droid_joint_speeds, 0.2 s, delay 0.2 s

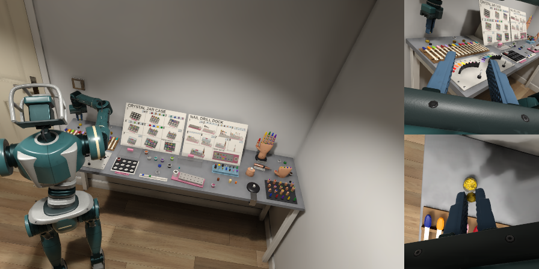R joints 91 19 -106 52 -83 73 -144, 636 -172 66, 12 -1 -99, -6 -100 0, 13. L joints 42 97 -75 119 12 56 51, 329 241 187, 25 -97 1, -97 -25 1, 44. Torso joints 334. Base. Camera -1126 -121 1369, 66 -41 -63, -41 -90 16

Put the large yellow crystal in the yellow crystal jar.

[-0.10, -0.13, 0.01, -0.26, 0.01, -0.04, -0.12, 1.00, 0.00, 0.00, 0.00, 0.00, 0.00, 0.00, 0.00, 0.60, 0.000, 0.000, 0.000, 0.00]
